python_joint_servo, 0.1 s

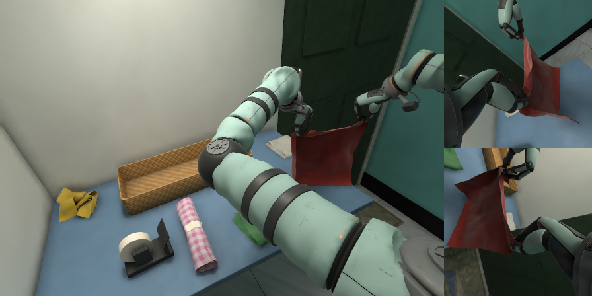R joints 65 66 -32 126 95 -111 67, 501 -211 1007, 13 -25 -96, 89 46 0, 0, tips 12 36 104, 17 43 106, 3 37 104. L joints 92 39 -60 82 117 -76 7, 558 -22 993, 0 0 -100, -27 96 0, 0, tips 12 -29 104, 18 -39 104, 4 -41 104. Torso joints 197. Base. Camera 86 427 1370, 77 -31 -56, -42 -91 -8
right.servo_j([1.127, 1.152, -0.553, 2.204, 1.653, -1.933, 1.173])
right.gripper.move(0.000)
right.move_thumb(0.012, 0.036, 0.104)
right.move_index(0.017, 0.043, 0.106)
right.move_middle(0.003, 0.037, 0.104)
left.servo_j([1.614, 0.674, -1.053, 1.424, 2.041, -1.324, 0.124])
left.gripper.move(0.000)
left.move_thumb(0.012, -0.029, 0.104)
left.move_index(0.018, -0.039, 0.104)
left.move_middle(0.004, -0.041, 0.104)
torso.move(0.197)
base.move(0.000, 0.000, 0.000)

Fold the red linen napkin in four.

right.servo_j([1.119, 1.135, -0.551, 2.177, 1.629, -1.929, 1.143])
right.move_thumb(0.015, 0.058, 0.094)
right.move_index(0.016, 0.026, 0.098)
right.move_middle(0.004, 0.032, 0.101)
left.servo_j([1.618, 0.648, -1.054, 1.375, 2.033, -1.326, 0.104])
left.move_thumb(0.015, -0.050, 0.096)
left.move_index(0.016, -0.027, 0.098)
left.move_middle(0.004, -0.036, 0.102)
